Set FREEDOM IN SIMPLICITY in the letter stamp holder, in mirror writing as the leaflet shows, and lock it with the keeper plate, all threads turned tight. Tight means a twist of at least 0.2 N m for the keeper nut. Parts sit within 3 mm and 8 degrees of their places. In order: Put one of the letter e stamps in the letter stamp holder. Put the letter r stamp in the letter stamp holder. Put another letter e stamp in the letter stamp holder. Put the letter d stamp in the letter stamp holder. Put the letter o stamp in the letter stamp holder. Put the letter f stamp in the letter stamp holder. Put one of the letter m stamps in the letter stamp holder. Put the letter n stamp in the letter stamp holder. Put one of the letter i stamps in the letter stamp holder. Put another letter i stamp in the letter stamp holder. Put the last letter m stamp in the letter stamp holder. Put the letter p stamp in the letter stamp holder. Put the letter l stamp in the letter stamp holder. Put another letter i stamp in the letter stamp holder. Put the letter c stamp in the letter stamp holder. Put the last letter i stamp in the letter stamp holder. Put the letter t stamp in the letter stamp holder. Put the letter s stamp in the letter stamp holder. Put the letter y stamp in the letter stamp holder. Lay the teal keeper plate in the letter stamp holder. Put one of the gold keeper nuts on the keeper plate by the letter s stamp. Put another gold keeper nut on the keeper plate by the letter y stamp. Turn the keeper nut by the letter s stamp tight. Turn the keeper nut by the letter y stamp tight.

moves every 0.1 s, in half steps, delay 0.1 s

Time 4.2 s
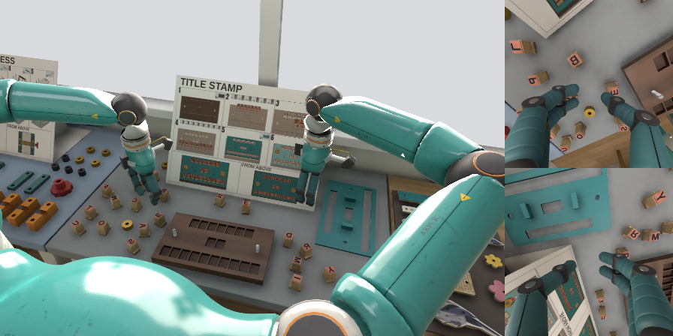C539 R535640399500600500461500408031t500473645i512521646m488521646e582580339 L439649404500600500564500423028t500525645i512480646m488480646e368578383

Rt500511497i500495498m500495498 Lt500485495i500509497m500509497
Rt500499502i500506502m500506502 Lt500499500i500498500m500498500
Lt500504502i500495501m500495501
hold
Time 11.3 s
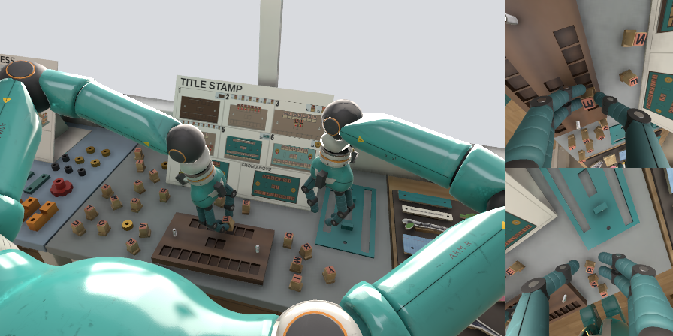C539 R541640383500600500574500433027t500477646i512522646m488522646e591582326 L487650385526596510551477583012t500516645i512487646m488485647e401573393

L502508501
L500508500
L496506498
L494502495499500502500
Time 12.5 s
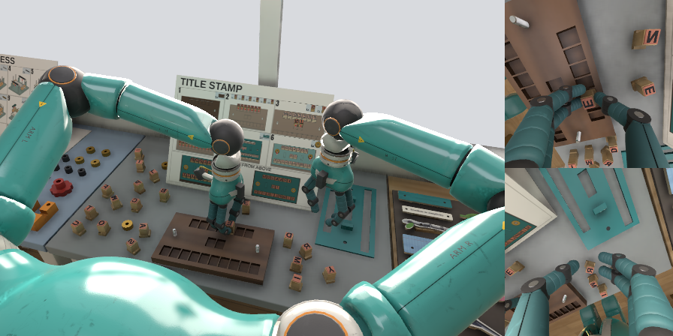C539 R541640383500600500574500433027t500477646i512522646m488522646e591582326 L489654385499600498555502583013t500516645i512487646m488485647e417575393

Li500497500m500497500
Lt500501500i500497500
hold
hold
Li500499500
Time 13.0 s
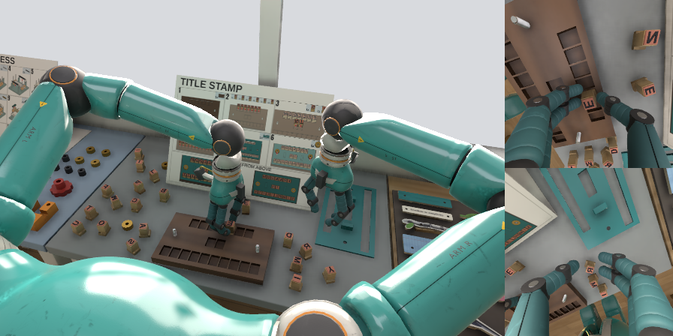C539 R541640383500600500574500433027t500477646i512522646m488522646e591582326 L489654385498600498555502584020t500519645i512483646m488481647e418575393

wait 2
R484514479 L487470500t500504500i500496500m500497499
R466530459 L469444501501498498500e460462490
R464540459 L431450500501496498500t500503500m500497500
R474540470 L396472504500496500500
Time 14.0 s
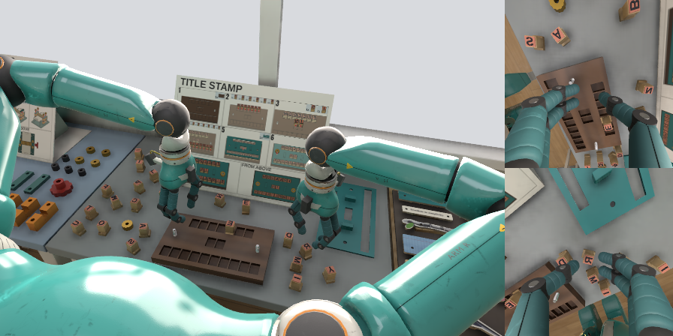C539 R534649375500600501574500433027t500477646i512522646m488522646e591584326 L457644386500600499552501586027t500523645i512478646m488478647e381569386

L378504504499496502500
L377510503
L378514504502496501500
L384518502
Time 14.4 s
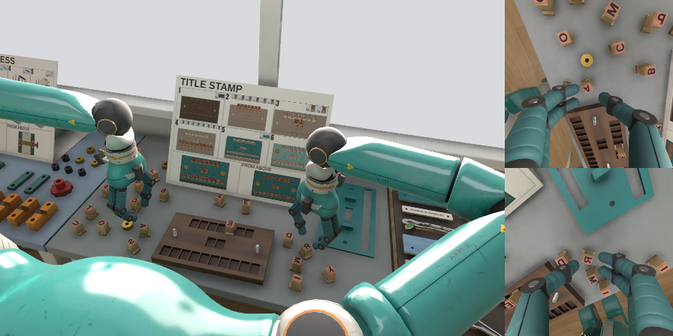C539 R534649374500600500574500433027t500477646i512522646m488522646e592584326 L430645387500600499550500587027t500523645i512478646m488478647e355574371

L408524503499496502500
L435528502499496502500
L466518502
L491506500
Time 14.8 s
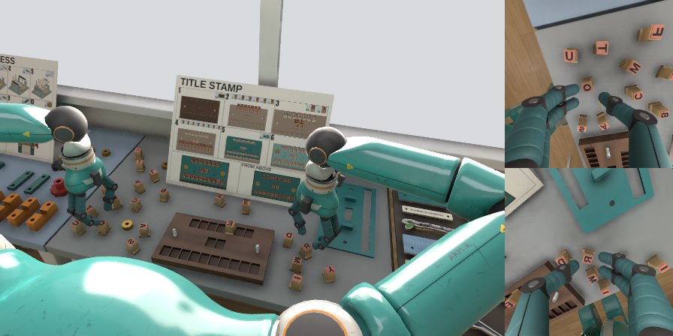C539 R534649374500600500574500433027t500477646i512522646m488522646e592584326 L412650388500600500547500588027t500523645i512478646m488478647e344579360

hold
hold
R498516504 L500500500
R499530506497498501500
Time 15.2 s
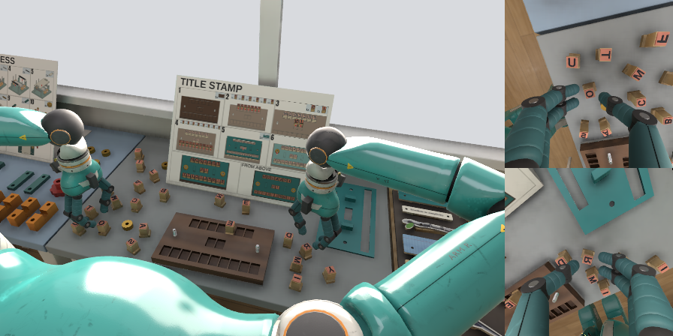C539 R534649375500600501574500433027t500477646i512522646m488522646e591584326 L412650388500600500547500588027t500523645i512478646m488478647e344578360

R500532504
R500528500t500501500
R500522500t500504499i500497500m500497500
R500516500t500501500i500499500m500498500
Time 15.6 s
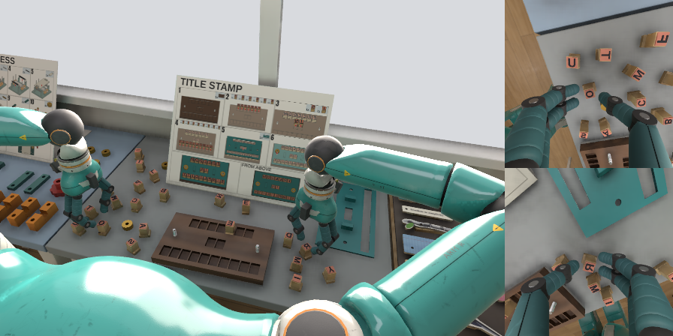C539 R534656375500600499575500434027t500478646i512522646m488522646e591587328 L412650388500600500547500588027t500523645i512478646m488478647e344578360

R500508500t500504498i500497499m500497499
Rt500499500i500500501m500500501
R500500500i500500501m500501500
Rt500502501i500496500m500496500
Ri500495500m500495500
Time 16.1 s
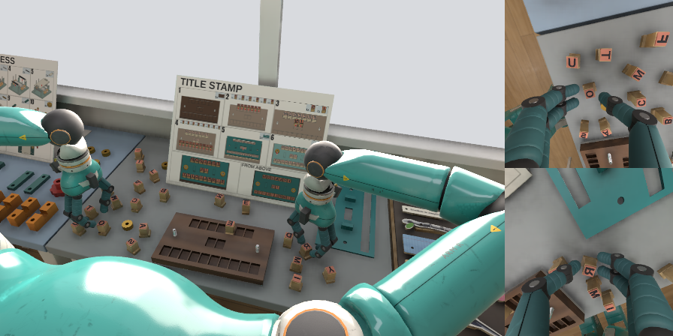C539 R534657375500600499575500434023t500479645i512520647m488520646e591588328 L412650388500600500547500588027t500523645i512478646m488478647e344578360

Rt500504500
Rt500503499i500497499m500498499
Rt500510496i500491497m500493497
Rt500501500i500498500m500498500
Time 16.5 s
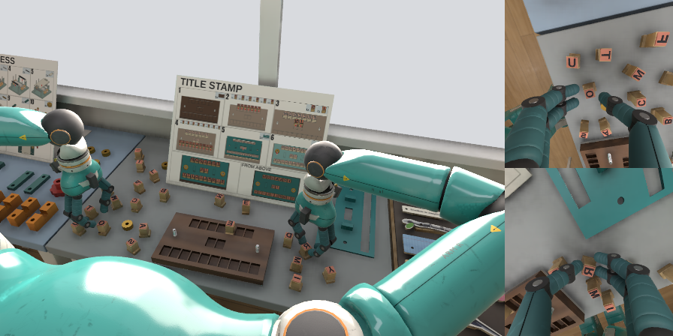C539 R534657375500600499575500434013t500485644i512514646m488515646e591588328 L412650388500600500547500588027t500523645i512478646m488478647e344578360

Rt500504499i500497499m500496499
Rt500507498i500496499m500492498
hold
Rt500506498i500497499m500493498
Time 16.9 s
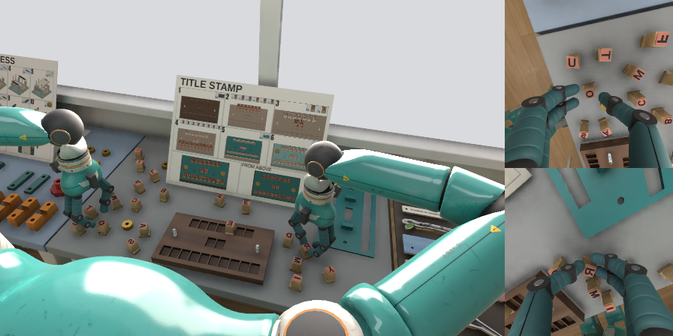C539 R534657375500600499575500434008t500487644i512509645m488515646e591588328 L412650388500600500547500588027t500523645i512478646m488478647e344578360

Rt500503499i500500501m500494498
Rt500501500i500502501m500495499
R500502500t500499500i500503501m500496499
R500482500t500499500i500503500m500497499
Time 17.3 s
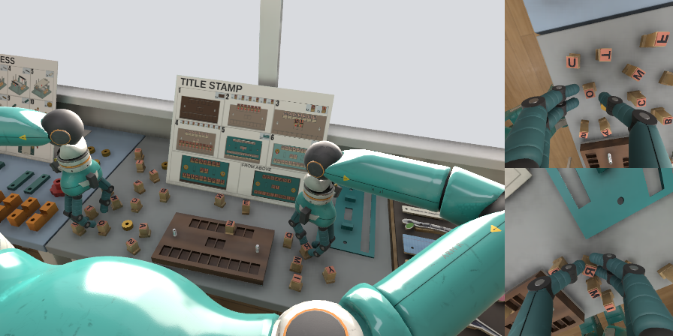C539 R534657375500600499575500434010t500486645i512510645m488515647e591588328 L412650388500600500547500588027t500523645i512478646m488478647e344578360

R498446499502502501500t500499500i500503501e498470490
R478426505505516504500
R441430512511538510500
R413448520513552515500t500501500
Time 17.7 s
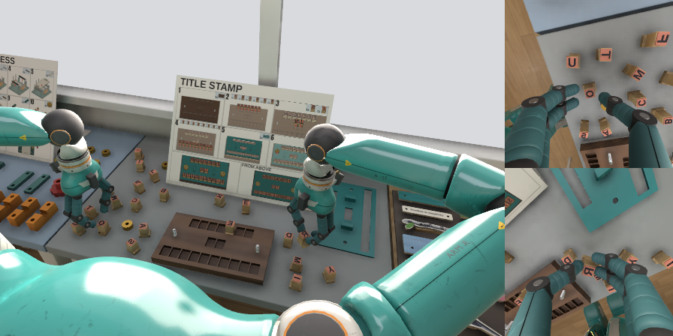C539 R528644377496600504564506424012t500484645i512512646m488514646e590582328 L412650388500600500547500588027t500523645i512478646m488478647e344579360

R398470524513554519500
R393492524512556521500m500499500
R394510522511558523500e459498554
R419528517509548522500i500501500
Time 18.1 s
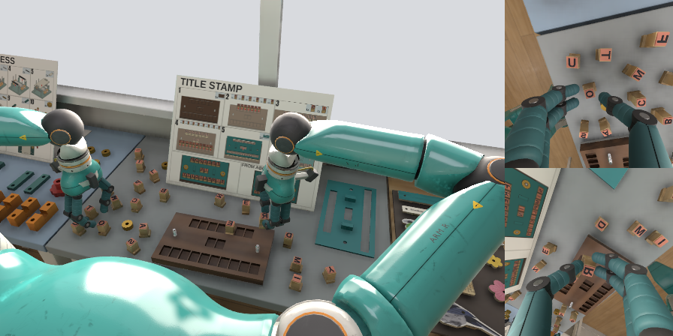C539 R505641382485597517525520405013t500484645i512512646m488515647e581580340 L412650388500600500547500588027t500523645i512478646m488478647e344579360

R458544509507530514500
R488542503501514507500
R497520501
hold
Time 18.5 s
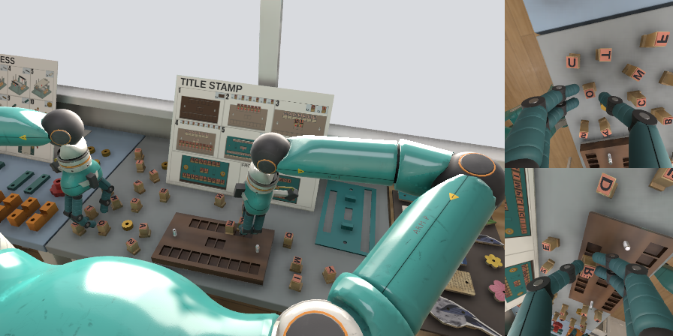C539 R499648383481596521510523403013t500484645i512513646m488515647e579584343 L412650388500600500547500588027t500523645i512478646m488478647e344578360

R500500500502500501500
hold
Rt500501500
R499502502t500500501
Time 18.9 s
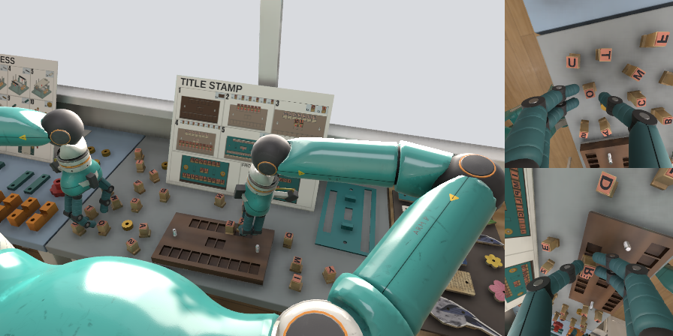C539 R499648383481596522510524403013t500484645i512513646m488515647e580584343 L412650388500600500547500588027t500523645i512478646m488478647e344578360

R496506505500496504500t500501500
R494508504502496505500t500500499
R497506501501498503500
R500506500
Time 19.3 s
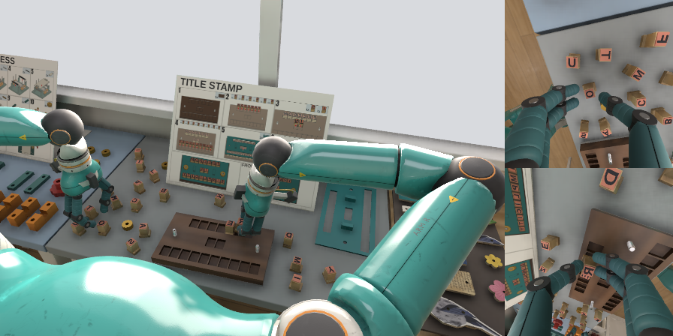C539 R498649384478595522511525404013t500484645i512513646m488515647e580585343 L412650388500600500547500588027t500523645i512478646m488478647e344578360

R500508500t500501500
R502508496t500504499i500498499m500497499
R505504494t500505499i500497499m500496499
R504502495494500495500
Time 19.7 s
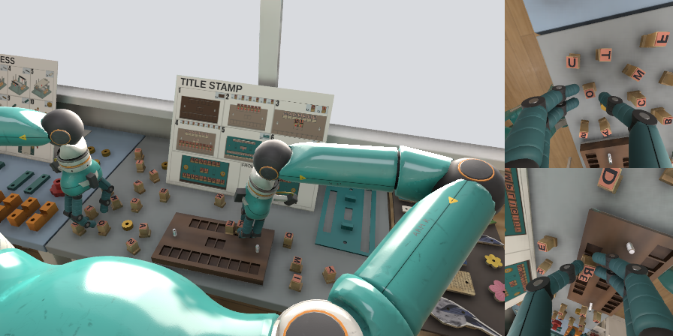C539 R498651383478595522512525404011t500485645i512512646m488515647e581586342 L412650388500600500547500588027t500523645i512478646m488478647e344578360

R497502501485500486500t500502500i500499500
R491504509475500477500t500501500i500501500m500497499
R487508514471500473500t500501500
R490508511475500479500t500501499i500501500m500499499
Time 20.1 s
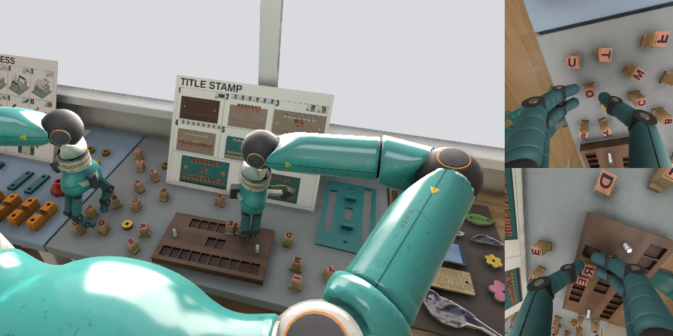C539 R497652384493600506514507401011t500485645i512512646m488515647e571585352 L412650388500600500547500588027t500523645i512478646m488478647e344578360

R496504505487500489500t500501500i500499500m500501500
Rt500499500i500501500m500502500
R501500498t500497500i500502500m500503500
Ri500503500m500503500
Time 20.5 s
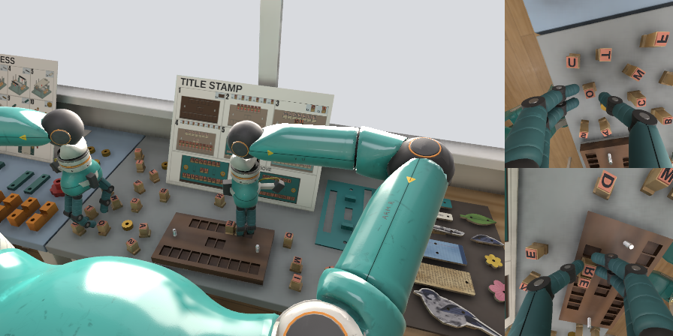C539 R497653384497600500514501401014t500483645i512512646m488517647e567585354 L412650388500600500547500588027t500523645i512478646m488478647e344578360

hold
Rt500499500i500504500
Rt500499500i500504501
hold
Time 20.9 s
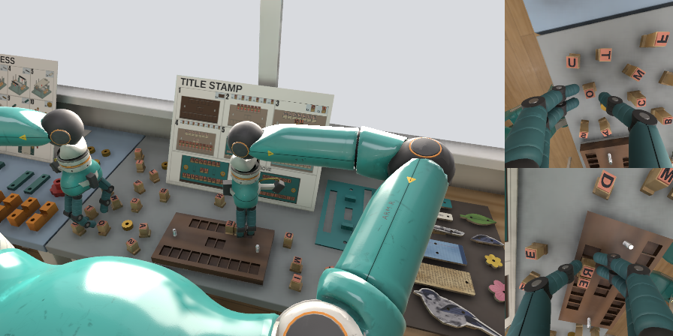C539 R497653384497600500514501401019t500481645i512516646m488519647e567585354 L412650388500600500547500588027t500523645i512478646m488478647e344578360

hold
R502470514500498500500t500496500i500505500m500503500e495478497
R503446535501494498500 Le501494498
R506460571499490497500
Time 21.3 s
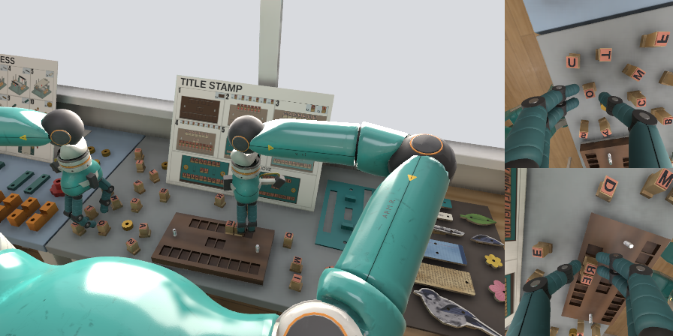C539 R497647388498600501516501401025t500478645i512520646m488521647e566581354 L412650388500600500547500588027t500523645i512478646m488478647e344578360

R507492601499488497500
R508518595499488497500
R507528568502488496500
R505522536
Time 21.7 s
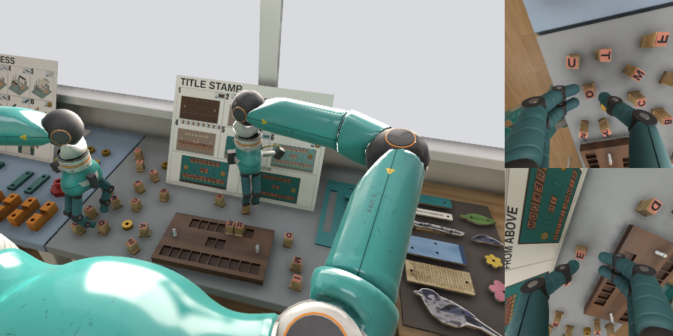C539 R499649407500600499525499403027t500477645i512522646m488522647e558585360 L412650388500600500547500588027t500523645i512478646m488478647e344578360

hold
hold
R500500500500500500500
hold
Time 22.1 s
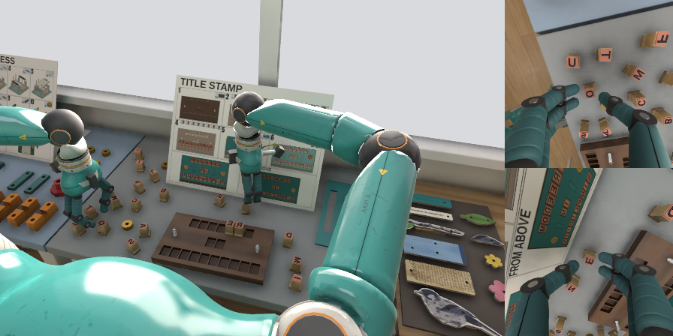C539 R499650408500600500526500403027t500477645i512522646m488522647e557586360 L412650388500600500547500588027t500523645i512478646m488478647e344578360

hold
R501514498
R503526499500502500500
R502530501
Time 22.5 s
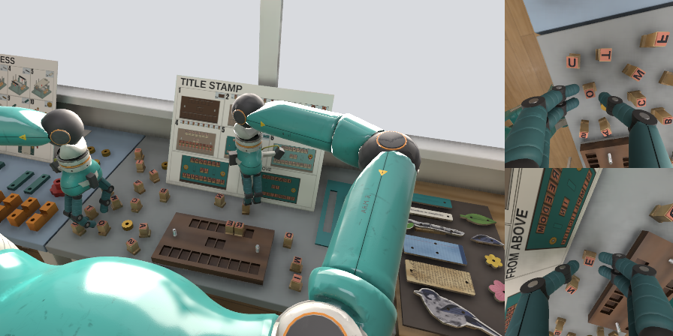C539 R499652408500600500525500403027t500477645i512522646m488522647e557587360 L412650388500600500547500588027t500523645i512478646m488478647e344578360

R500528500m500499500
R500522500t500504499i500498500m500496499
R500516500t500501500m500499500
Rt500505499i500497499m500496499
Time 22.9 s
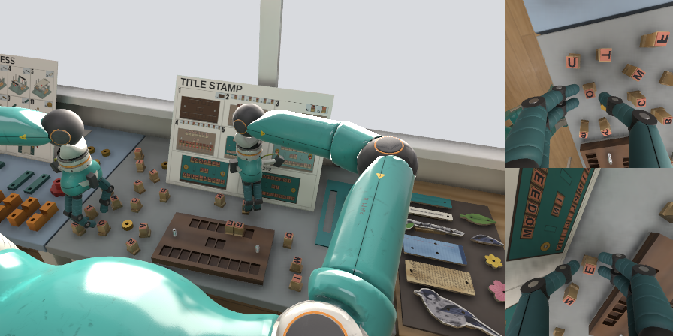C539 R499657408500600500525500403025t500479645i512521646m488520646e557589361 L412650388500600500547500588027t500523645i512478646m488478647e344578360

Rt500500501i500499500m500501500
R500500500t500502500i500497500m500496500
Rt500503501i500497501
Ri500496500m500496500
Rt500502500i500499500m500498500
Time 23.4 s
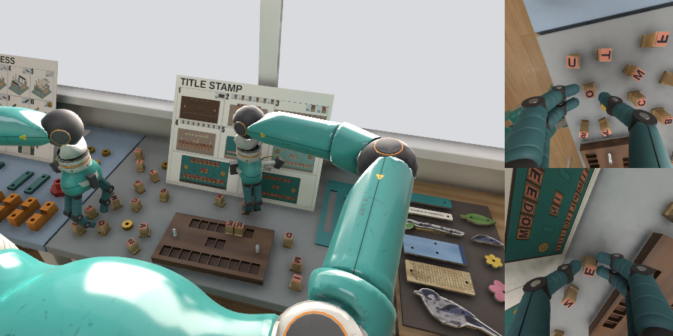C539 R499658408500600500525500403018t500482645i512518646m488517646e557590361 L412650388500600500547500588027t500523645i512478646m488478647e344578360

Rt500510496i500492497m500492497
Rt500503499i500499500m500499500
Rt500505499i500497500m500497499
Rt500506498i500497499m500493498
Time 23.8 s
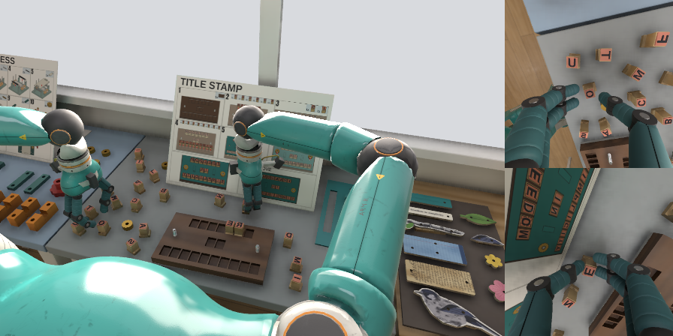C539 R500658408500600500525500403012t500485645i512514645m488515646e557590361 L412650388500600500547500588027t500523645i512478646m488478647e344578360

hold
Rt500505498i500497499m500494498
Rt500503500i500500501m500495499
Rt500501500i500502501m500496499
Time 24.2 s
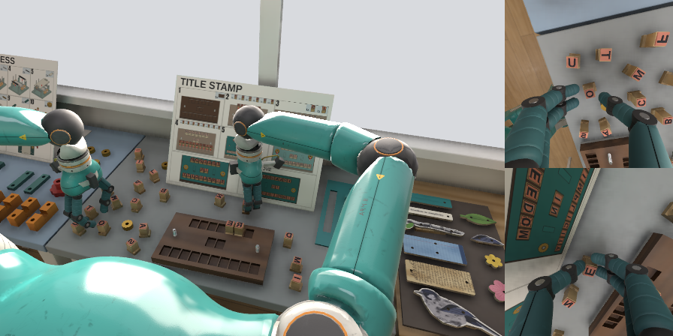C539 R500658408500600500525500403009t500487644i512511644m488516646e557590361 L412650388500600500547500588027t500523645i512478646m488478647e344578360

Ri500503501
R500496500t500500499i500503501m500497499
R498474499500490500500t500500499m500498499
R497450496501476498500t500501500
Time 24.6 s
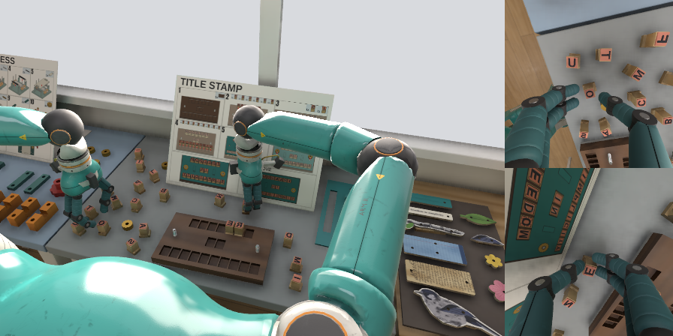C539 R500657408500600500525500403012t500485645i512513646m488516647e557590361 L412650388500600500547500588027t500523645i512478646m488478647e344578360

R495450493502458496500t500501500i500501500
R490464489503442495500t500503500i500499500m500496499
R486476487501434494500
R483480485499432493500t500502499i500499500m500497499e485484504
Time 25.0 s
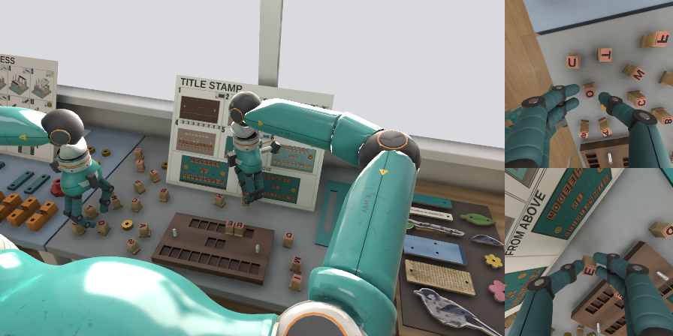C539 R498647406503600502558500418012t500485645i512514646m488515646e556585360 L412650388500600500547500588027t500523645i512478646m488478647e344578360

R482484482499434493500t500501499i500501500e485484504
R483486481499434493500m500498499
R483490481497432492500m500498500
R483490481497432492500t500501500i500501500
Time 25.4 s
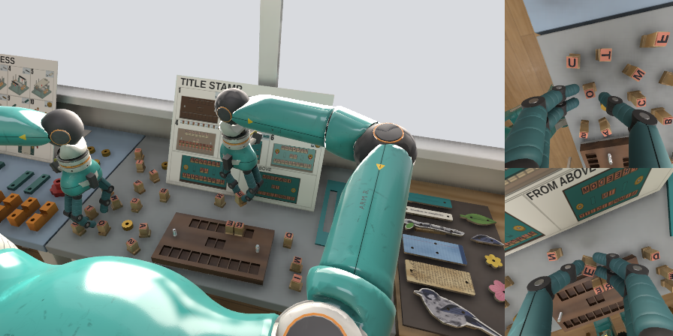C539 R495644403507600504587496452013t500485645i512514646m488515646e554583361 L412650388500600500547500588027t500523645i512478646m488478647e344577360

R481492480495434491500m500497499
R481492480495434491500t500502500
R481494480494434490500t500502500m500498499
R482496482494434490500
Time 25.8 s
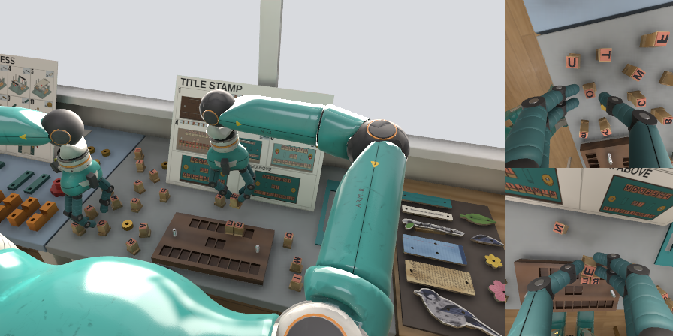C539 R490642398512599506599488508013t500485646i512515646m488515646e551582362 L412650388500600500547500588027t500523645i512478646m488478647e344577360

R480496482494434490500t500501499e483488503
R481496480492434489500
R482498478492434489500m500499500
R481500480492434489500
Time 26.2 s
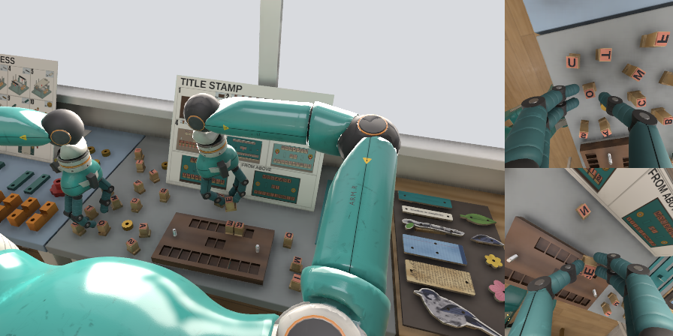C539 R487641394516598508585482550013t500485645i512515646m488515646e548580363 L412650388500600500547500588027t500523645i512478646m488478647e344578360

R482502482490436489500t500502500i500499500m500497499
R482502482488436488500t500503500m500496499
R484504483488434488500
R485506484488434488500t500502499m500497499
